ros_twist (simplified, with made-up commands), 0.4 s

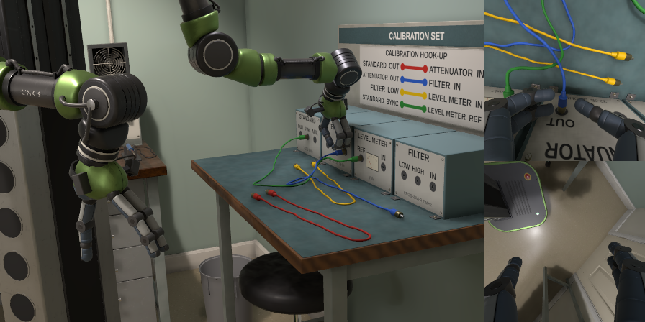R 216 -232 928, 22 -2 -97, 97 -9 22, 126, tips 0 -75 146, 12 74 147, -12 74 147. L 378 561 916, 3 3 -100, -66 75 0, 26, tips 0 22 130, 12 -21 130, -12 -21 131. Base. Camera 707 -903 1257, -37 90 -24, 93 37 -5

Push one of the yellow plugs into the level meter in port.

right_twist: {linear: {x: 0.000, y: 0.000, z: 0.000}, angular: {x: 0.00, y: 0.00, z: 0.00}}
right_gripper: {position: 0.126}
right_thumb: {thumb_x: 0.000, thumb_y: 0.000, thumb_z: 0.000}
right_index: {index_x: 0.000, index_y: 0.000, index_z: 0.000}
right_middle: {middle_x: 0.000, middle_y: 0.000, middle_z: 0.000}
left_twist: {linear: {x: -0.041, y: -0.008, z: 0.013}, angular: {x: 0.01, y: -0.01, z: 0.71}}
left_gripper: {position: 0.026}
left_thumb: {thumb_x: 0.000, thumb_y: 0.000, thumb_z: 0.000}
left_index: {index_x: 0.000, index_y: 0.000, index_z: 0.000}
left_middle: {middle_x: 0.000, middle_y: 0.000, middle_z: 0.000}
cmd_vel: {linear: {x: 0.000, y: 0.000}, angular: {z: 0.000}}
